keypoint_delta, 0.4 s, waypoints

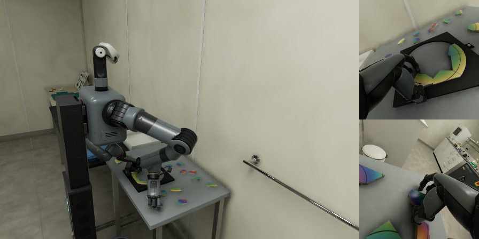R -86 848 1007, 0 100 0, 7 0 -100, 27, tips 18 16 108, 27 76 109, 6 44 75, -13 40 66. L -249 841 1282, 16 97 -19, -73 -1 -68, 22, tips 16 -20 108, 26 -72 110, 6 -45 64, -14 -43 56. Base. Camera 854, 1 34 94, 100 -4 0

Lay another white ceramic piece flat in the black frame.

R500501500501500492500500508t500504499i500493500m500500500r500500500 L500502500497500497504500503t499503500i500497500m500500500r500500500
